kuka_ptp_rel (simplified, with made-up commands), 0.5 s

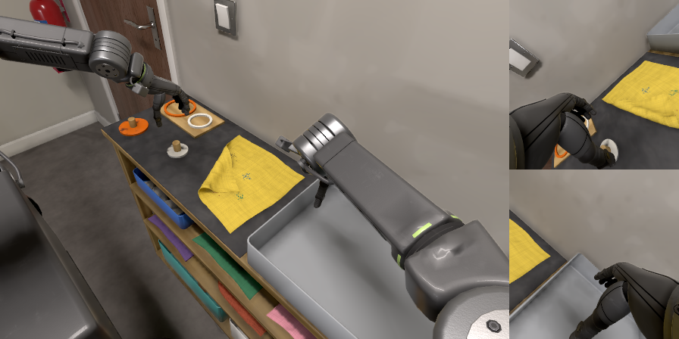R joints 117 38 -110 107 -106 68 -106, 557 -114 961, 0 0 -100, 100 0 0, 81, tips 13 -10 103, 18 89 104, 3 90 105, -11 90 102, -24 88 86. L joints -12 117 19 126 86 -53 53, 462 298 982, 0 0 -100, -100 0 0, 64, tips 13 0 105, 18 -77 106, 3 -78 105, -10 -78 102, -24 -80 89. Torso joints 602. Base. Camera 154 -286 1402, 52 50 -69, 71 -71 1

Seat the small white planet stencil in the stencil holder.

R: PTP_REL {A1 0.02, A2 0.08, A3 -0.01, A4 0.09, A5 -0.02, A6 -0.01, A7 0.02}
L: PTP_REL {A1 -9.76, A2 -5.27, A3 -5.12, A4 -7.74, A5 -9.62, A6 9.65, A7 -4.77}
L: GRIP(41.0)
L: SET_thumb({thumb_x 0.5, thumb_y -17.8, thumb_z -1.7})
L: SET_index({index_x 0.0, index_y 7.5, index_z -0.5})
L: SET_middle({middle_x 0.0, middle_y 5.0, middle_z -0.4})
L: SET_ring({ring_x 0.0, ring_y 2.8, ring_z 0.0})
L: SET_little({little_x 1.0, little_y 6.5, little_z 1.8})
